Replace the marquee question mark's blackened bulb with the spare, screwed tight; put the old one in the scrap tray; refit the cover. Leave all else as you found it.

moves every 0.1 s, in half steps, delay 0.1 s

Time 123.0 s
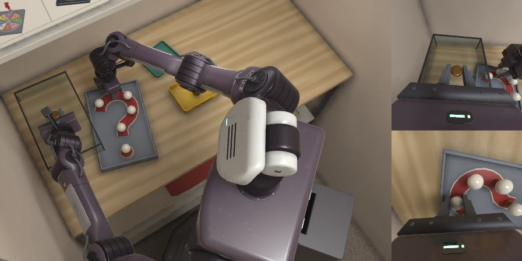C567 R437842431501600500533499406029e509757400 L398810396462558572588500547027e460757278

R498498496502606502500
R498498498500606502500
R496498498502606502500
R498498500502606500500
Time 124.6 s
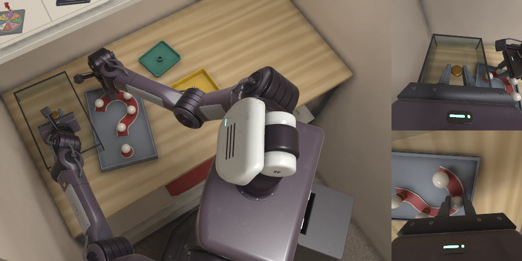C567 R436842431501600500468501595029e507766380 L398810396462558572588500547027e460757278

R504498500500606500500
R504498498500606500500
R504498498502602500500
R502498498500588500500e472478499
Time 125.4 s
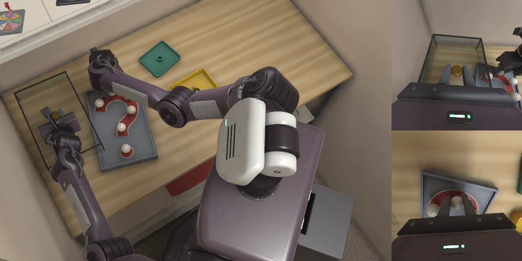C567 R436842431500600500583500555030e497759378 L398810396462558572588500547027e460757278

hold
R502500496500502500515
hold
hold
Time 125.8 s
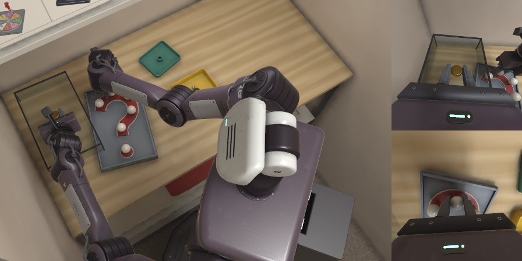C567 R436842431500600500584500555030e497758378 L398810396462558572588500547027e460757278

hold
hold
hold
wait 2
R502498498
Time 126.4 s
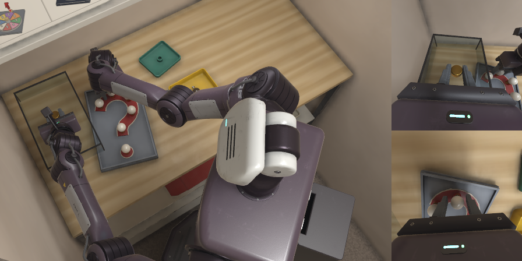C567 R436842431500600500584500554045e497758378 L398810396462558572588500547027e460757278

R502492498
R504484498
R504470500
R504454500502498502500
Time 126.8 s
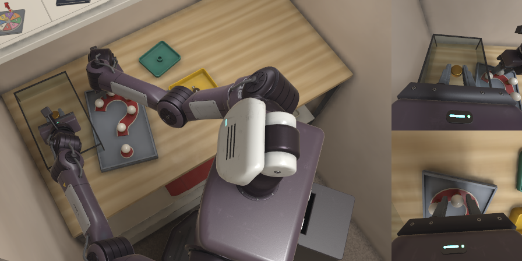C567 R436838431500600500584500554045e497759378 L398810396462558572588500547027e460757278

R511440505509496505500
R519436510517492506500e540536494
R526438519527484511500
R535442528536478516500 L506498499
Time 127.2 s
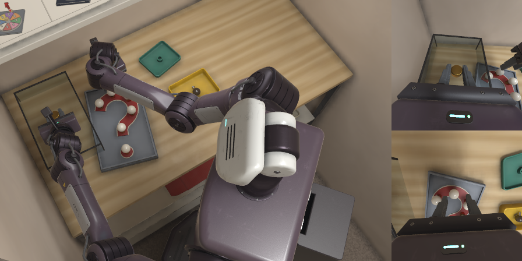C567 R438826433495599509581498558045e502764376 L398810396462558572588500547027e460757278

R540442532542478515500 L525498503500504500500
R542440532546478515500 L551498508500506500500
R542440532550478513500 L580498517500510500500
R544440531549478511500e587532466 L601498525500514500500
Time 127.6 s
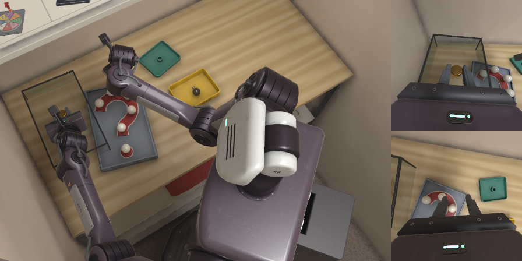C567 R448811441479588542570483570045e523777368 L408810398465559573590500543027e461759276

R542442532547480509500e583524471 L612498528502516500500
R535446528543484509500e574516476 L612500528502516500500
R526460519533490506500 L608500526502516502500
R517476512523494504500 L601500525502516502500
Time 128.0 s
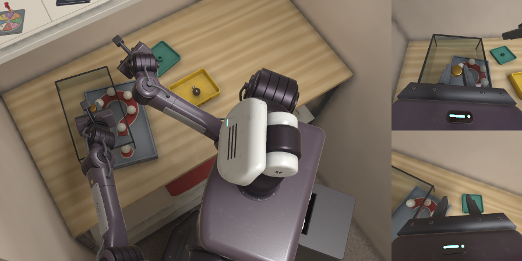C567 R455801446469572562563467570045e537781363 L430810403473558577594500533027e465763275

R509490505 L574504518500512500500
L543508509
R500500500 L518508502502502500500
L506506499
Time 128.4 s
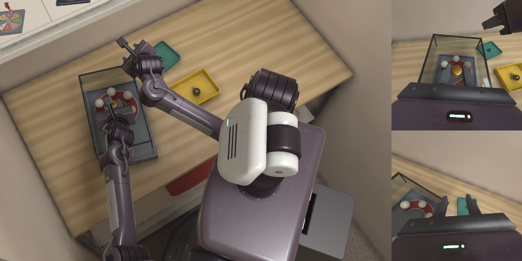C567 R456799447467567566562463569045e541781362 L444811407478558579596500527027e468765275

L502502496
L502500496500500500500
hold
hold
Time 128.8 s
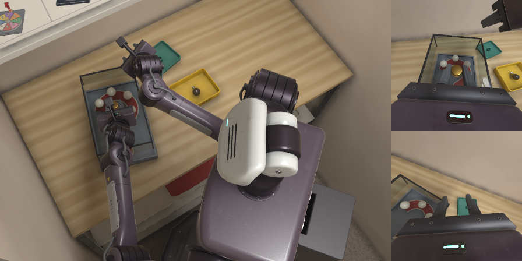C567 R456799447467567566562463569045e541781362 L444812407479558579596500526027e468765275

hold
L502498498
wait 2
R500502498
hold
R502500498
hold
L502500498e506504503
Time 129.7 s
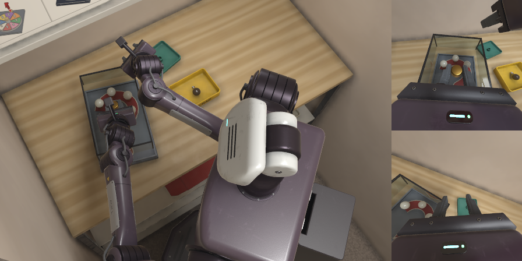C567 R456799447467567566562463569045e541781362 L444812407479558579596500526027e468765275

L502510498498500502500
L504524496496500504500
L506538495496500504500
L505548493494500505500
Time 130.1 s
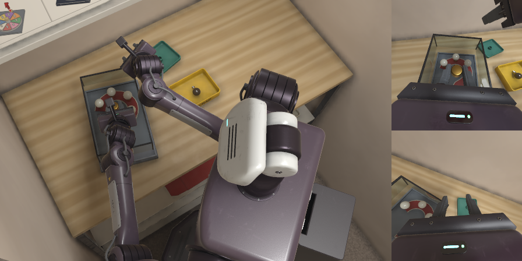C567 R456799447467567566562463569045e541781362 L444815407478559578596502526027e470766276

L504542496
L502528498
L504516498
L504508500
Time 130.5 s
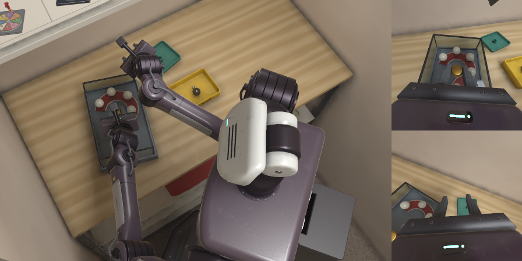C567 R456799447467567566562463569045e541781362 L444824406477560576596504526027e471766279

L504502504
L505500506
L507500505
L506500503
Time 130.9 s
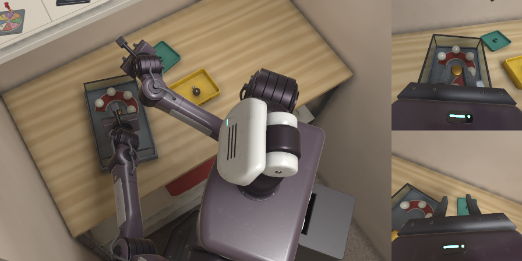C567 R456799447467567566562463569045e541781362 L445825408477560576596504526027e472766281

L504502502502500500500
L502506500504500498500
L502508498506500495500
L502508498506500495500
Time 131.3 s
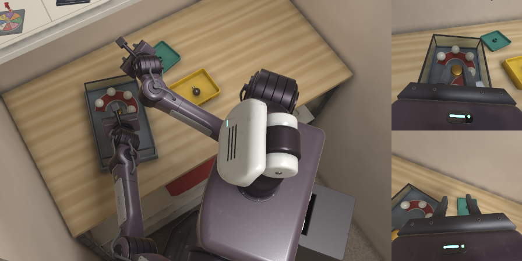C567 R456799447467567566562463569045e541781362 L445826408477560577596504526027e472766281

L502508498506500497500
L502508498504500498500
L502504498
L502504496
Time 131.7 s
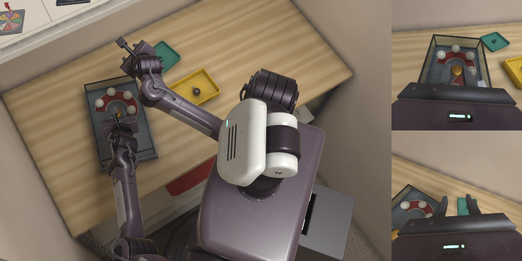C567 R456799447467567566562463569045e541781362 L444828407479558579596500526027e473766280

hold
L501504494
hold
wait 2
L502498498500500500500
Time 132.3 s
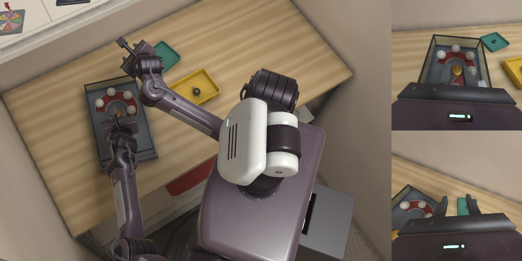C567 R456799447467567566562463569045e541781362 L444828407479558579596500526027e472766280

hold
hold
hold
L502498498
hold
hold
hold
L502500498500500500533
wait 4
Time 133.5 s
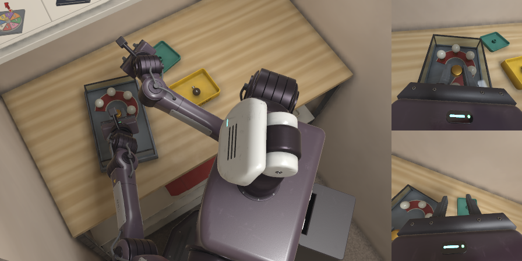C567 R456799447467567566562463569045e541781362 L444827407479558579597500526041e472766280

hold
hold
hold
L502500496
L503492492
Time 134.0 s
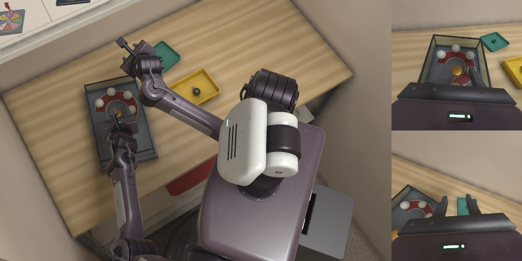C567 R456799447467567566562463569045e541781362 L444828407479558579596500526060e472766280

L504480485
L507460473
L512442460500500500520
L515434450
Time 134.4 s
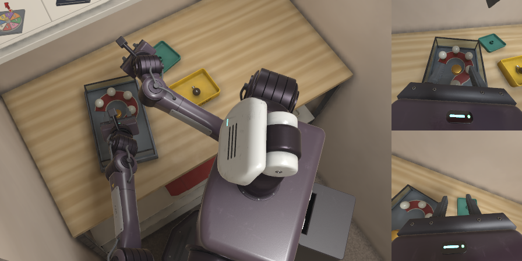C567 R456799447467567566562463569045e541781362 L445821402479558579596500526060e471767274

L516436448
L513450456
L509470473
L505488487
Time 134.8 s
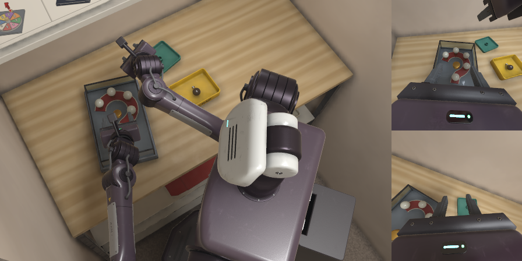C567 R456799447467567566562463569045e541781362 L448808392479558579596500526080e467768260

hold
L502500500
hold
hold
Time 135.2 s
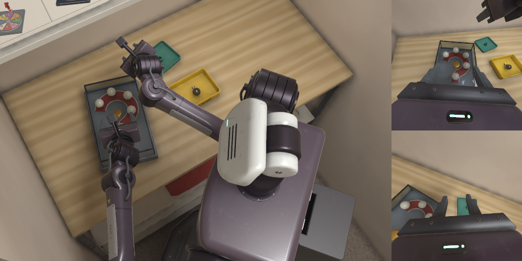C567 R456799447467567566562463569045e541781362 L448807392479558579596500526080e467768259

hold
hold
hold
hold
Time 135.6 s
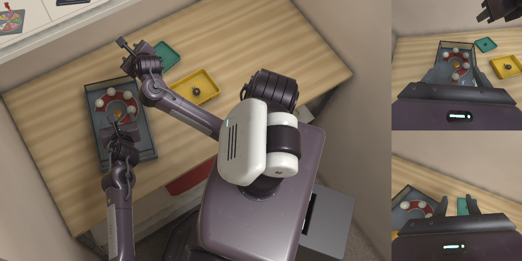C567 R456799447467567566562463569045e541781362 L448807392479558579596500526080e467768259

done
